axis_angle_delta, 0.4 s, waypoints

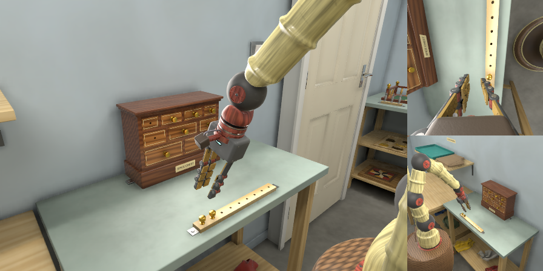R 412 226 94, 30 17 -94, -89 -30 -34, 29. Base. Camera -142 471 462, 86 -36 -35, -39 -92 0

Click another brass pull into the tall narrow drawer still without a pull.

position: -2.3 -0.3 -2.5; rotation: -0.47 0.88 -0.09 20.7
